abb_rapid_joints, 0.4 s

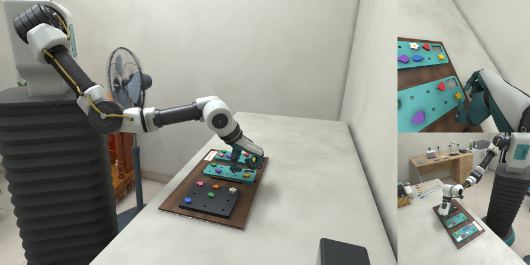R joints 30 24 69 28 -63 -12, 583 -417 43, 0 0 -100, 100 4 0, 17, tips 18 24 106, 17 69 108, 6 44 74, -10 40 66, -22 40 59. Torso joints 438. Base. Camera 244 -1144 452, 23 91 -33, 97 -25 0
MoveAbsJ [29.9,24.0,68.6,28.1,-63.4,-12.0], vmax, fine, tool0;
g_MoveTo 16.9;
Set_thumb [17.6,24.5,106.2];
Set_index [17.3,69.2,107.7];
Set_middle [6.1,43.7,73.9];
Set_ring [-9.7,40.4,66.1];
Set_little [-21.6,39.6,59.1];
Set_torso [438.0];
Set_base [0.0,0.0,0.0];

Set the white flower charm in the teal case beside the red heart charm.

MoveAbsJ [24.8,21.7,75.8,5.0,-67.5,25.0], vmax, fine, tool0;
g_MoveTo 14.4;
Set_thumb [17.5,26.4,106.2];
Set_index [17.3,66.9,107.2];
Set_middle [6.0,43.7,72.9];
Set_ring [-9.7,40.5,64.3];
Set_little [-21.5,39.5,59.1];
Set_base [0.1,-0.1,0.0];
